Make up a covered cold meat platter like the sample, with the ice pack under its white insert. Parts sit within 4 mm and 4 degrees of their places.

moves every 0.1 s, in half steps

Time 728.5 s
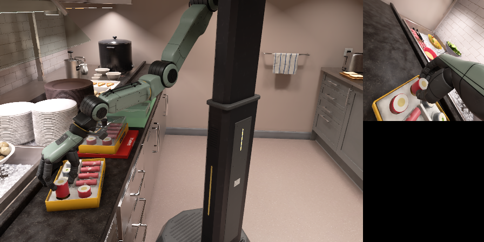C522 R411638444495600496421493439036t518528649i530582650m509585650r486551569e487568536

R501530503
R500526500
R500522500
R502516501
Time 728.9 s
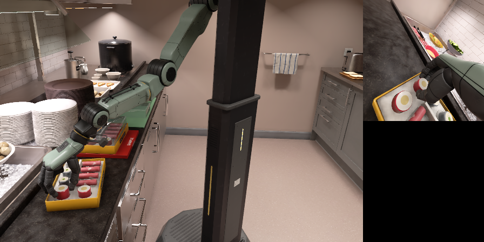C522 R411644444495600496421493439036t518528649i530582650m509585650r486551569e486566534

R502510501
hold
Rt501506499m499496498
hold
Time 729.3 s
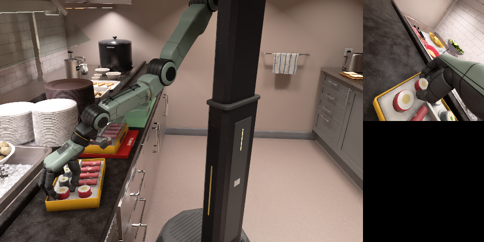C522 R411646444495600496421493439036t518528649i530582650m509584650r486551569e486566534

Rt501505499m500497499
Rt500502500i500499500m501499500
Rt499500500i500501500m501501501
Rt500499500
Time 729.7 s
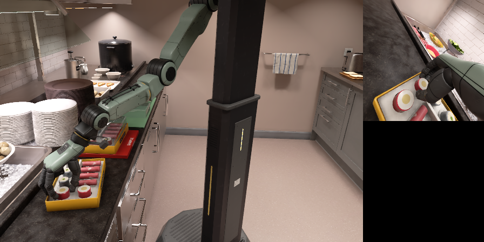C522 R411646444495600496421493439037t518527649i531582650m509585650r486551569e486566534

Rt500499500i500501500m500501500
Rt500499500i500502500m500502500
Rt500497500i500503500m500504500
Ri500503500
Ri500503500r500499503
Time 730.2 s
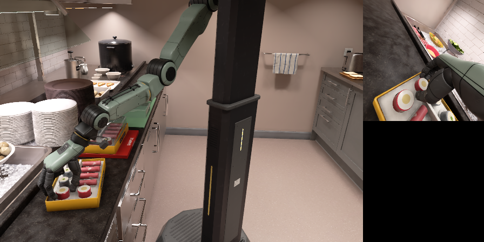C522 R411646444495600496421493439044t518525649i531586650m509589651r486551569e486566534

Rt501499500m499500499r500499506
Rt501500500r500499507
Rr501499506
Rr501499505
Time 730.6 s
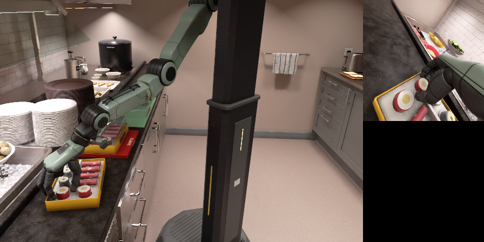C522 R411646444495600496421493439045t519524649i531588650m508589650r486549576e486566534

hold
hold
R500482500
R501462503
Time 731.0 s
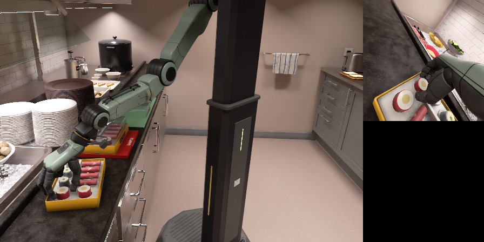C522 R411644444495600496421493439045t519524649i531588650m508589650r487548579e486566535

R501452517500502500500
R503454537501506498500
R503464560501510498500
R504474578501514498500
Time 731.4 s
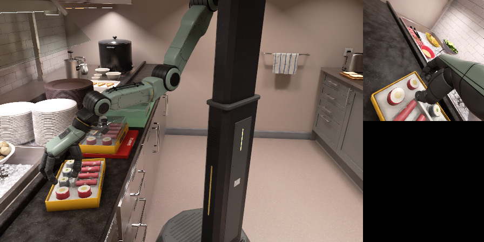C522 R412634452495600496418493442045t519524649i531588650m508589650r487548579e491574543

R503480591501516498500
R503482605502520497500
R507486619502522497500
R505484625504522498500
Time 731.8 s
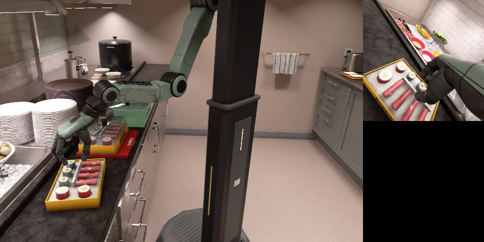C522 R413630474496600496411495455045t519524649i531588650m508589650r487548579e498585557

R506484628504522498500
R506482628502522497500
R506482628502524497500
R506480628502524497500
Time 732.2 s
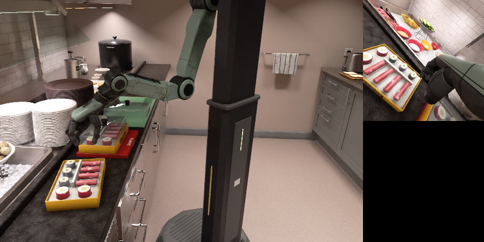C522 R414626503497600497405496471045t519524649i531588650m508589650r487548579e507592572

R506480628502524497500
R508480629502524497500
R508482629502524497500
R508484629502524497500
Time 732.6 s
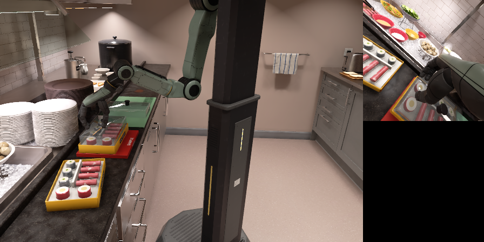C522 R416621531498600498401498488045t519524649i531588650m508589650r487548579e515595583

R508488629504524498500
R508492629504524498500
R508494629502526497500
R507498631504526498500
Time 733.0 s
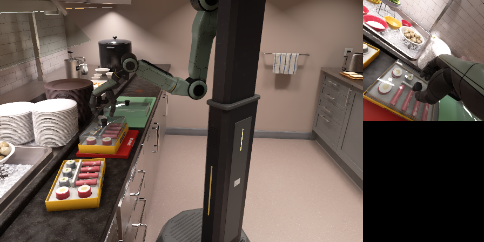C522 R418619559500600498400500507045t519524649i531588650m508589650r487548579e523596589

R505502630504526498500
R507508631503526499500
R505510630503526499500
R505512630503526499500
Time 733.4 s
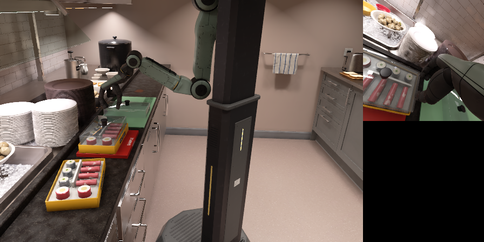C522 R420620588501600498403501525045t519524649i531588650m508589650r487548579e528596592

R505514630503526499500
R505516630503526499500
R505516630503526499500
R504514631504526500500
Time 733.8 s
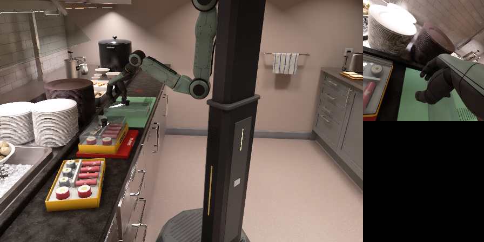C522 R421622612501600498409502541045t519524649i531588650m508589650r487548579e528596592

R504512631504526500500
R505514630503526499500
R506514624503524499500
R506512609504520500500
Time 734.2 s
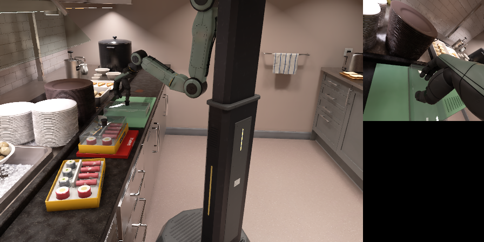C522 R422625644501600498420502559045t519524649i531588650m508589650r487548579e522596596

R503508591504518500500
R501506567503514499500
R502504543502508501500
R502504520
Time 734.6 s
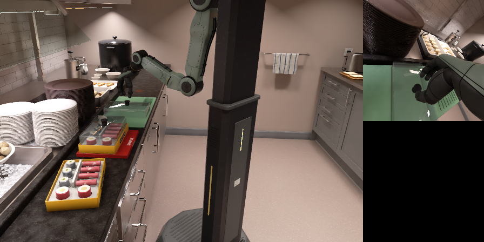C522 R423627659500600499426501567045t519524649i531588650m508589650r487548579e518595600

hold
hold
hold
hold
